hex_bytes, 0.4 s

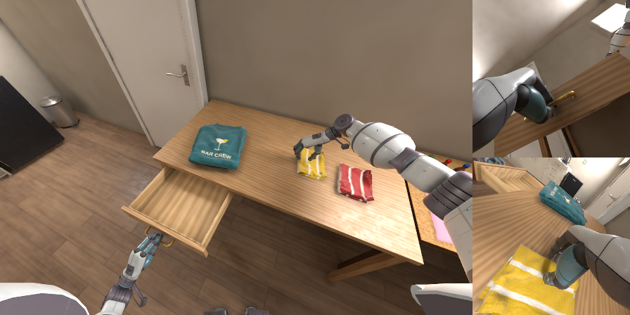R 373 702 622, 0 100 -1, -96 0 29, 38, tips 21 29 153, 30 87 155, 6 87 155. L -351 829 243, 40 25 88, -10 97 -23, 0, tips 21 -49 152, 28 -62 153, 7 -59 151. Base. Head 0 49. Camera 1546, 0 75 66, 100 0 0

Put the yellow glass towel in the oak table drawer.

7F0817861800800800AE8800800800800800800800800800800800800800800800FF4800800800800800800800800800800800800800800
